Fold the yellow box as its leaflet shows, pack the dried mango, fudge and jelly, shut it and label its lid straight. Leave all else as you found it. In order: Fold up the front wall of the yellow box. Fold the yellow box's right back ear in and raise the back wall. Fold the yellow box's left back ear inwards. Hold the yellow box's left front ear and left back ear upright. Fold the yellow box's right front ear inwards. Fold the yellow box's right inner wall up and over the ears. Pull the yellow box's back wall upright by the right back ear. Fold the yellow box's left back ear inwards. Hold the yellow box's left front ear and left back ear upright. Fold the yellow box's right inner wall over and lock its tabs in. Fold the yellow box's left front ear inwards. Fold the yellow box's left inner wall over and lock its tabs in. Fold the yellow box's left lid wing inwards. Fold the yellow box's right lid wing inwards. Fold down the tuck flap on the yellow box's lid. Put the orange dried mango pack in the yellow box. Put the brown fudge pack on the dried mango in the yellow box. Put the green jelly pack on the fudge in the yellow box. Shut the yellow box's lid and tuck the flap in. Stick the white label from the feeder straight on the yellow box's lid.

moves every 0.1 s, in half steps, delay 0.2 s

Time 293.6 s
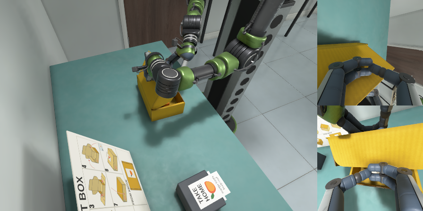C551 R515636400443568454453518586000t500494629i512504630m488504630e556605525 L492628401472571565484430569000t500505628i512496630m488498630e583605399

R527552509 L530548512t500499500
R523550507 L520548508
R519548506 L513546505
R516544504 L513540505
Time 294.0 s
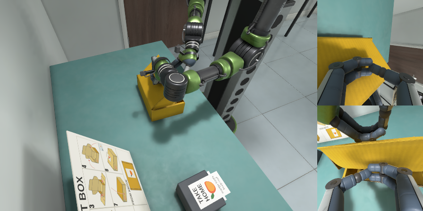C551 R518643402443568454453518586000t500494629i512504630m488504630e556604527 L497634403472571565484430569000t500505628i512496630m488498630e587606401

R516538504 L515536506
R521528507 L518528508t500499500m500498501
R526516515 L522522509t500500499
R531494552 L526520511t500500499
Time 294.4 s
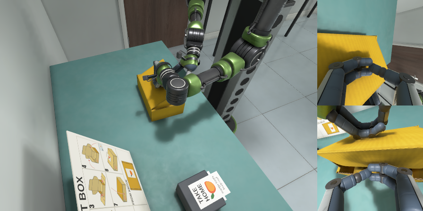C551 R521650403443568454453518586000t500494629i512504630m488504630e555604528 L499640404472571565483430569000t500505628i512496630m488499630e589606402

R531472593 L530520510
R524456625 L532524511t500499500m500499500
R513452640 L530528512
R502454642 L530532512
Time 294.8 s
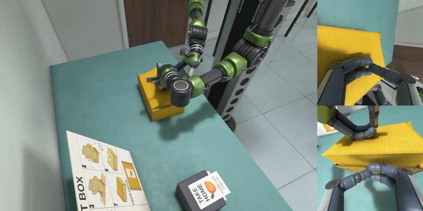C551 R525648414443568454452518586000t500494629i512504630m488504630e555601540 L503643405472571565483430569000t500506628i512496630m488498630e592606405

R493460631 L526534511
R494472593 L521534507
L516530504
L508522501
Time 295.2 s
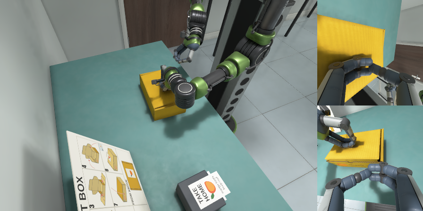C551 R525641436443568454452518586000t500494629i512504630m488504630e559590560 L507648407472571565484430569000t500505628i512496630m488497630e595606406

R499498502 L504506500
L501472498
L500434500m500498501
L500392500
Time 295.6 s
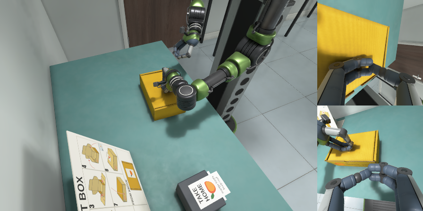C551 R525640438443568454452518586000t500494629i512504630m488504630e560589562 L508649407472571565483430569000t500505628i512496630m488497630e596606407

L502374501
L502400501
L502442501
L502478501m500501500
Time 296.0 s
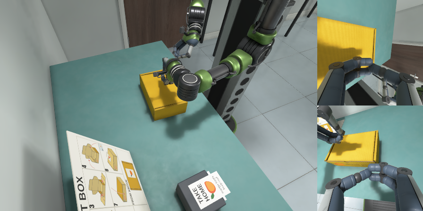C551 R525640438443568454452518586000t500494629i512504630m488504630e560589562 L508631407472571564483430570000t500505628i512496630m488496630e597606408

hold
hold
hold
hold
hold
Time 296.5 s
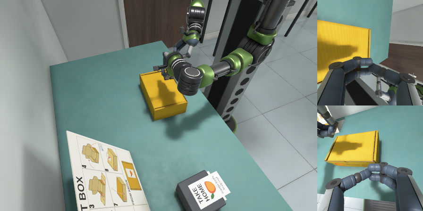C551 R525640438443568454452518586000t500494629i512504630m488504630e560589562 L508630407472571565483430569000t500505628i512496630m488497631e597606408

R500500500 L501500498t500499500
hold
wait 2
R503500499
hold
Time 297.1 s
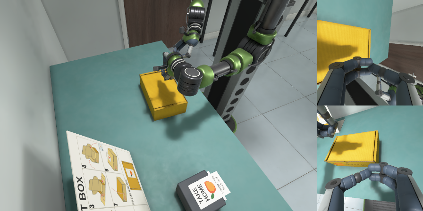C551 R525641438443568454452518586000t500494629i512504630m488504630e560589562 L508630406472571565483430569000t500505629i512496630m488497631e597606408

hold
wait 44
Lt500505506i500496504m500496504
Lt500524517i500478516m500478516
Lt500550520i500450519m500455520
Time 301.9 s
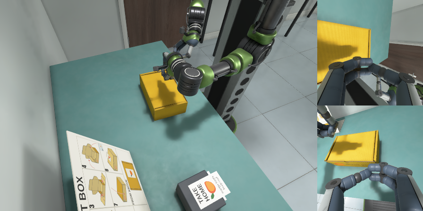C551 R525641437443568454452518586000t500494629i512504630m488504630e560589562 L508630406472571565483430569000t500505629i512496631m488497631e597606408

Lt500560512i500442513m500444514
Lt500546502i500452502m500455503
Li500472496m500473496
Lt500511496i500487496m500483495
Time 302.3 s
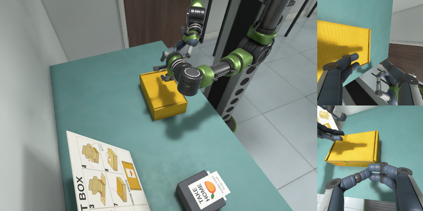C551 R525641437443568454452518586000t500494629i512504630m488504630e560589562 L508630407472571565483430569093t500557650i512446651m488449652e597606408

Li500494498m500490497
Lt500503499
hold
hold
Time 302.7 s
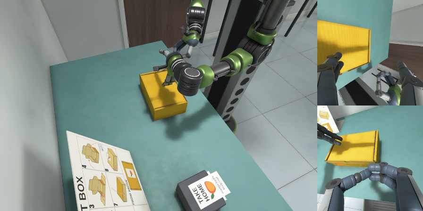C551 R525641437443568454452518586000t500494629i512504630m488504630e560589562 L508630406472571565483430569126t500574645i512426647m488427647e597606408

L499506467488492514500t500494500i500506500m500506500
L499514430474484530500t500488500i500512500m500512500
L500520392458476543500i500511500m500511500
L504520370449472550500t500489499i500510499m500510499
L511516353438472550500t500489500i500511500m500511500
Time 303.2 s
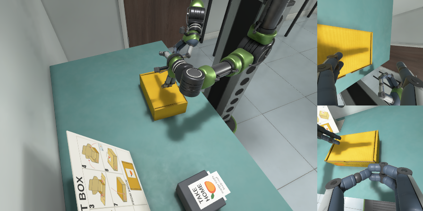C551 R525641438443568454452518586000t500494629i512504630m488504630e560589562 L507632398458573555487436576112t500565646i512436647m488437647e598606409

L520514344431474551500t500489500i500511500m500511500
L529510337424476548500t500488500i500512500m500512500
L539506332419480544500t500489500i500511500m500511500
L552502333413484537500t500489500i500511500m500511500
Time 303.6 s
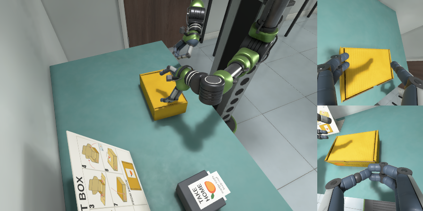C551 R525641437443568454452518586000t500494629i512504630m488504630e560589562 L508634376434571525490458590090t500554646i512447647m488447647e601606413

L564500336409488531500t500488500i500512500m500512500
L578496339405492525500t500488500i500512500m500512500
L589494344404496518500t500488500i500512500m500512500
L601492351398500510500t500488500i500512500m500512500
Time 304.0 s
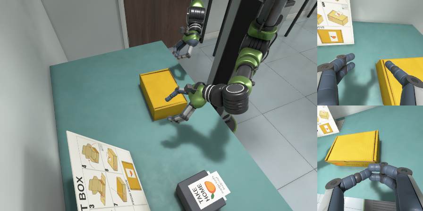C551 R525641437443568454452518586000t500494629i512504630m488504630e560589562 L517634344418555483485508599059t500538646i512462647m488463647e599606415

L611494358396506500500t500495500i500504500m500504500
L624498369392512488500t500491498i500507499m500507499
L635502378393520477500t500496500i500504500m500504500
L648510395395528465500t500496500i500505500m500505500
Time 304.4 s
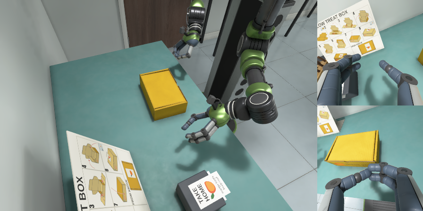C551 R525641437443568454452518586000t500494629i512504630m488504630e560589562 L534633320415534460487560579040t500528646i512472647m488472647e597606414

L653518408400534454500t500493499i500506499m500506499
L643524432415534449500t500482494i500514496m500514496
L624526452434530451500t500501500i500501500m500501500
L582518474459520463500m500497501
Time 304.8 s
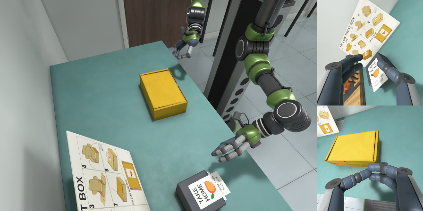C551 R525641437443568454452518586000t500494629i512504630m488504630e560589562 L555634305414527457509591540027t500522645i512477646m488478646e596606408

R499500502 L544510488479510478500t500510503
hold
hold
hold
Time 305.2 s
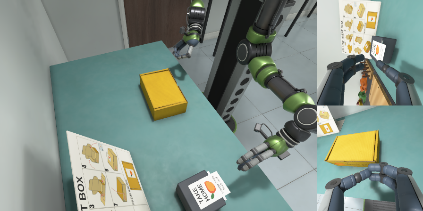C551 R525641437443568454452518586000t500494629i512504630m488504630e560589562 L568638301415534459530594515029t500523645i512478646m488478646e596606406

hold
hold
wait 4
L489546491491502516500
L477590482484502532500
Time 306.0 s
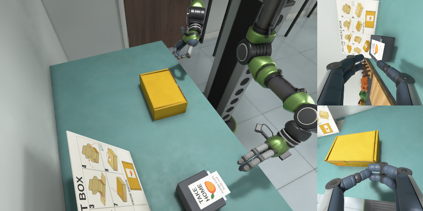C551 R525641437443568454452518586000t500494629i512504630m488504630e560589562 L568638301416534459531594515030t500524645i512478646m488477646e596606406

L461610475482502538500
L454594470484498532500
L446560469490498520500
L446530473
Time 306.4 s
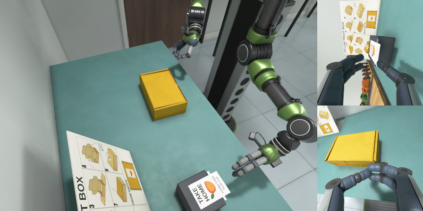C551 R525641437443568454452518586000t500494629i512504630m488504630e560589562 L563651297410515458514599506030t500524645i512477646m488477646e597606402

L456510480
L470502488t500496500i500504500m500504500
Li500505500m500505500
Lt500495500
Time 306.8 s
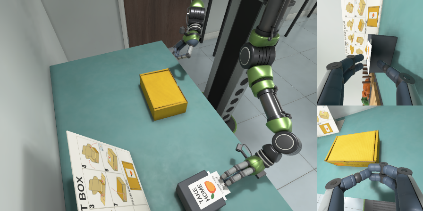C551 R525641437443568454452518586000t500494629i512504630m488504630e560589562 L556655293410511457510599504030t500524645i512477646m488477646e597606398

Lt500495500i500505500m500505500
Lt500496500i500505500m500505500
Lt500495500i500505500m500505500
Lt500495500i500505500m500505500
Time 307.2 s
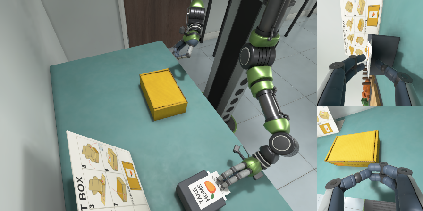C551 R525641437443568454452518586000t500494629i512504630m488504630e560589562 L555655293410511457510599504017t500517645i512484647m488484647e597606398

Li500505500m500505500
Lt500495500i500505500m500505500
Lt500495500i500505500m500505500
Li500505500m500505500
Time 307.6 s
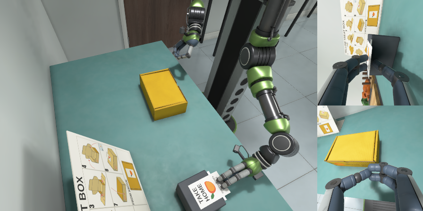C551 R525641437443568454452518586000t500494629i512504630m488504630e560589562 L555655293410511457510599504007t500513645i512489647m488488647e597606398

Lt500495500i500505500m500505500
L499498502t500499499i500502499m500501499
L499488502t500496498i500504498m500504498
L499472502t500492495i500507496m500506496
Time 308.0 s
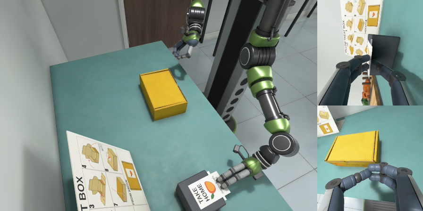C551 R525641438443568454452518586000t500494629i512504630m488504630e560589562 L555655293410511457510599504000t500508646i512492647m488492647e597606398

L501452503t500491495i500507496m500507496
L501434503t500490496i500508497m500507497
L502416501499500502500t500492496i500507497
L502404501t500492497
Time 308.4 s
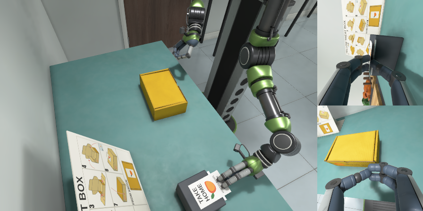C551 R525641437443568454452518586000t500494629i512504630m488504630e560589562 L555649293410511457510599505000t500507644i512493646m488493646e596606400

L500412500m500508497
L500430500
L500458500
Lm500507497
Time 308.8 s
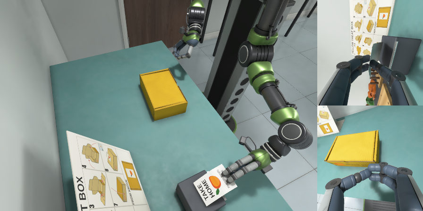C551 R525641438443568454452518586000t500494629i512504630m488504630e560589562 L555636293410511457510599505000t500506644i512494646m488493646e596606402

hold
hold
hold
hold
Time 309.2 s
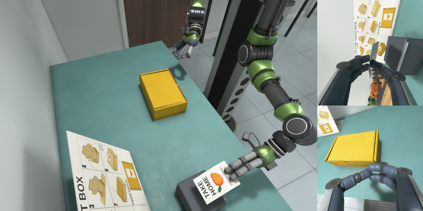C551 R525641437443568454452518586000t500494629i512504630m488504630e560589562 L555633293410510457509599504000t500506644i512494646m488493646e596606402

hold
hold
hold
hold
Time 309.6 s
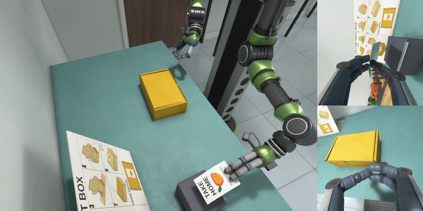C551 R525641437443568454452518586000t500494629i512504630m488504630e560589562 L555633293410510457509599504000t500506644i512494646m488493646e596606402

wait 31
R482500492506506485500 L472488521508504497500
R464500483515512469500 L441478543518510492500
R441500471519516449500 L411472567526514489500
R428500464518512436500 L401472582530516484500
R415500460507504427500 L400476590528516484500
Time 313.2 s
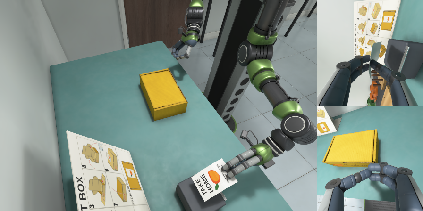C551 R522641436448575460458518589000t500494629i512504630m488504630e567593554 L549631297409515460512599510000t500506644i512494646m488493646e596606403

R407498457495494422500 L404478596526514480500
R398500458478486422500 L407480604524514480500
R386502457456476423500 L406478621521514476500
R388502462444474436500 L406476638520514474500
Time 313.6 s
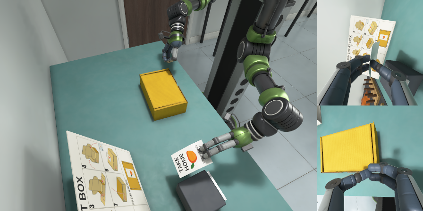C551 R509642429481592464470529591000t500494629i512504630m488504630e570603526 L533628311409529471523594524000t500506644i512494646m488493646e596606408

R416498474450482458500 L412478654516512472500
R451494488468490478500 L422480662510510472500
R484496498 L436482670505510472500
L449482676499508476500
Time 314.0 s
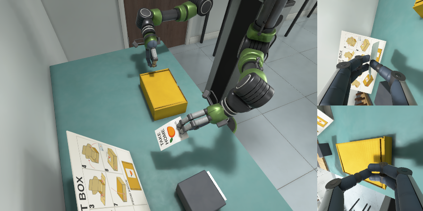C551 R493643423517579441474561575000t500494629i512504630m488504630e554606509 L517625333413545481538587532000t500506644i512494646m488493646e600606413

L462484679493506480500
L473488679487504484500
L485492676482502492500
L497494670478502500500
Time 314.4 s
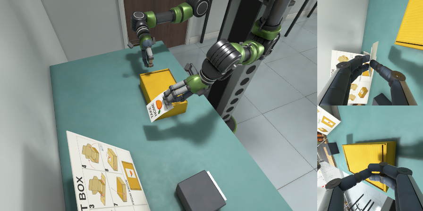C551 R492642423519577439475564572000t500494629i512504630m488504630e553606509 L509622366421558483553580528000t500506644i512494646m488493646e610605417

L512496659478500510500
L521498647480500518500
L525502632483498525500
L525506612487500527500
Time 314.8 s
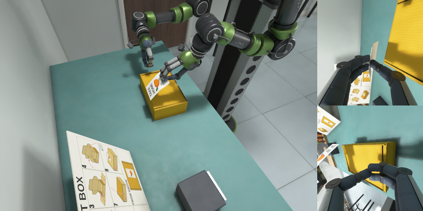C551 R492643423519577439475564572000t500494629i512504630m488504630e553606509 L508622389420555476552583519000t500506644i512494646m488493646e627601410

L521508585492500525500
L514506549
hold
L503500508
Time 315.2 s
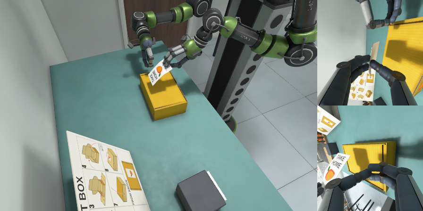C551 R492643422519577439475564572000t500494629i512504630m488504630e553606509 L512622407414541471539591513000t500506644i512494646m488493646e634597394

hold
hold
hold
hold
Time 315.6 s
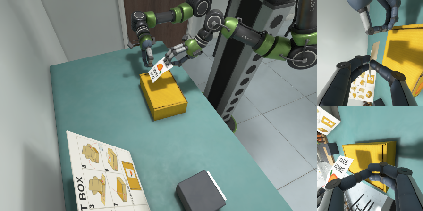C551 R492643422519577439475564572000t500494629i512504630m488504630e553606509 L512622408413540471538591513000t500506644i512494646m488493646e634597393

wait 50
L493524497500500494500
L486550496504500486500t500494498i500505498m500506498
L487570495507500479500t500495498i500504498m500505498
R503500499 L496576498508500475500t500496498
R504500491 L507574503512500466500i500503499
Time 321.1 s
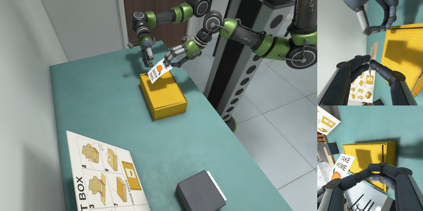C551 R492643422519577439475564572000t500494629i512504630m488504630e553606509 L511627407415544472542590514000t500507644i512494646m488493646e632598396

R509502478 L515570506513500458500t500497499m500504499
R523504440 L517560507516500450500
R535508404 L516554504516500450500
R544512384 L509540504515500459500
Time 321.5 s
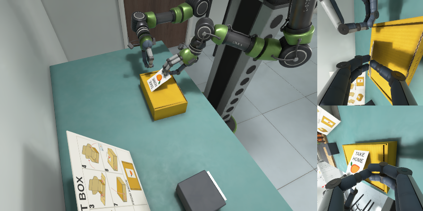C551 R493643419519577439475564573000t500494629i512504630m488504630e553606509 L512641408427564476561577520000t500507645i512493646m488493646e626601401

R543518386 L506528502510500470500i500503499
R533526416 L504514502
R522534453 L504504502504500491500
R511538483 L504500502502500496500
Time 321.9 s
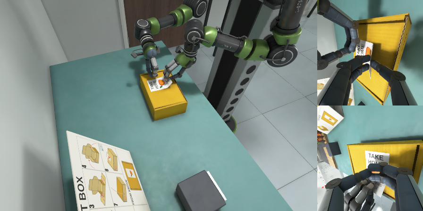C551 R499645403519577439475564573000t500494629i512504630m488504630e548606505 L514647408441578480574562525000t500507645i512493646m488493647e618604404

R506536496
R502524501
hold
hold
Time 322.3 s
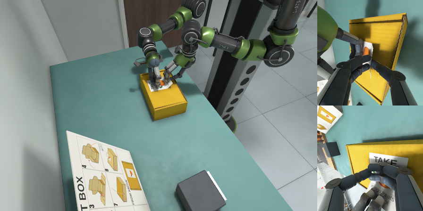C551 R501650399519577439475564572000t500494629i512503629m488503630e548606504 L514647408443580481576560525000t500507645i512493646m488493647e617604404

hold
hold
hold
hold
hold
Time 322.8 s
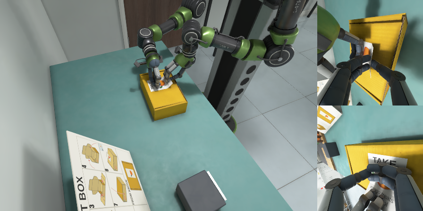C551 R500651399519577439475564573000t500494629i512502629m488501629e548606504 L514647408443580481576560525000t500507645i512493646m488493647e617604404

hold
Rm500502501
hold
hold
Rt500501499
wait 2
Rt500502499 Lt500497498i500502499m500503498
Lt500499500i500501500m500501500
Lt500501500i500499500m500499500
Lt500502500i500498500m500498500
Lt500503500i500496500m500497500
Lt500504500i500495500m500495500
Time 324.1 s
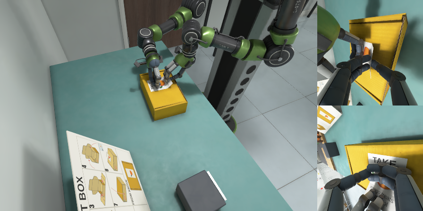C551 R500651399519577439475564573000t500494629i512502629m488501629e548606504 L514647408443580481576560525000t500508645i512493647m488493647e617604404

Lt500510500i500491500m500490500
Lt500511500i500492500
Lt500510500m500494500
Rt500501499 Lt500507499
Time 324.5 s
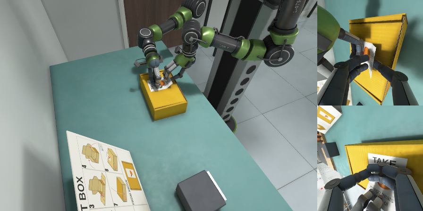C551 R500651399519577439475564573000t500494629i512502629m488501629e548606504 L514647408443580481576560525013t500516646i512486646m488486647e617604405

hold
hold
Rm500503501 Lt500501500
L506498502t500500501
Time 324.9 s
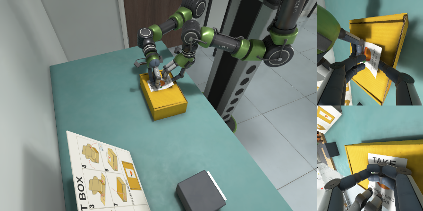C551 R500651399519577439475564573000t500493628i512502628m488501629e548606504 L513647408443580481576560525024t500523645i512482647m488482647e617604405

L510500502t500499501
L523500507t500498501
L540498512t500498500
L557498519
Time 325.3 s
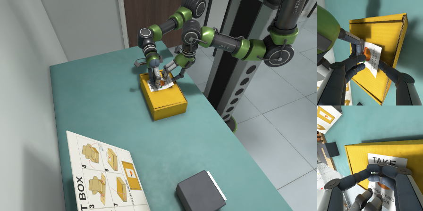C551 R500651399519577439475564573000t500493628i512502628m488501629e548606504 L514647408443580481575560525023t500522646i512482647m488482647e618604404

L571494523500500500500
L580484527497500507500t500499500
L587474530493500517500t500503500i500496500m500496500
L595458531492500525500t500511500i500488500m500488500
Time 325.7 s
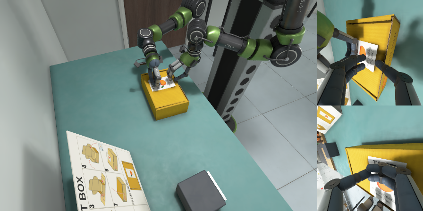C551 R500651399518577439475564573000t500493628i512502628m488501629e547606504 L524647412442579481575561525022t500520646i512482647m488482647e627601400

L597444532490500528500t500514500i500485500m500485500
L590436529490500528500
L578436526492500525500i500494500m500494500
L568440524494500524500
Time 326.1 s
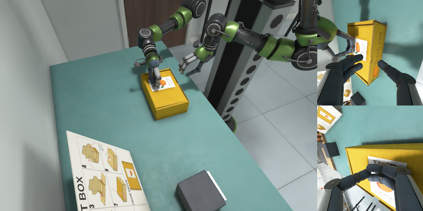C551 R500651399518577439474564573000t500493628i512502628m488501629e547606504 L538640416433570477567571522043t500531646i512471647m488471647e638592379

L559448520496500520500
L540464514496500514500
hold
hold
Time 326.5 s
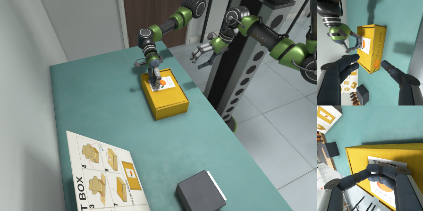C551 R500651399519577439475564573000t500493628i512502628m488502629e547606504 L549629420424559475556580519050t500534646i512468647m488467647e625586357

hold
hold
hold
hold
